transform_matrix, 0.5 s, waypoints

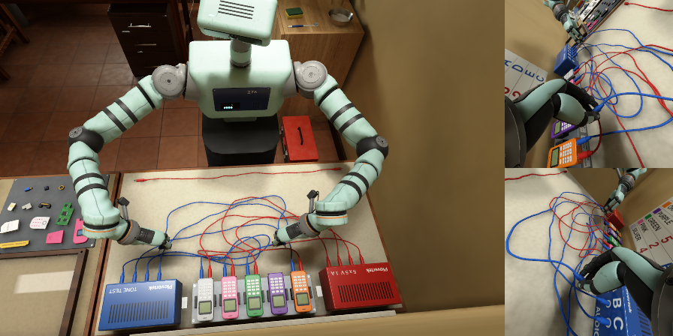R 552 -262 81, 0 0 -100, 25 97 0, 5, tips 12 30 105, 19 47 105, 4 47 105. L 568 100 92, -1 0 -100, -26 96 0, 5, tips 12 -31 104, 20 -48 106, 5 -49 105. Base. Camera 786 -40 892, -51 7 -86, 8 100 4
right matrix: -0.969 0.246 -0.005 0.552 0.246 0.969 0.005 -0.262 0.006 0.003 -1.000 0.081; gripper: 0.005; thumb: 0.012 0.030 0.105; index: 0.019 0.047 0.105; middle: 0.004 0.047 0.105
left matrix: -0.965 -0.263 -0.005 0.568 -0.263 0.965 -0.002 0.100 0.006 0.000 -1.000 0.092; gripper: 0.005; thumb: 0.012 -0.031 0.104; index: 0.020 -0.048 0.106; middle: 0.005 -0.049 0.105
base: 0.000 0.000 0.000

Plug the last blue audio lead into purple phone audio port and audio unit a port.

right matrix: -1.000 0.000 -0.003 0.605 0.000 1.000 0.002 -0.232 0.003 0.002 -1.000 0.060; gripper: 0.000; thumb: 0.013 0.047 0.099; index: 0.018 0.038 0.102; middle: 0.004 0.039 0.101
left matrix: -1.000 -0.009 -0.002 0.611 -0.009 1.000 0.002 0.056 0.002 0.002 -1.000 0.069; gripper: 0.000; thumb: 0.014 -0.045 0.099; index: 0.018 -0.041 0.103; middle: 0.005 -0.042 0.102
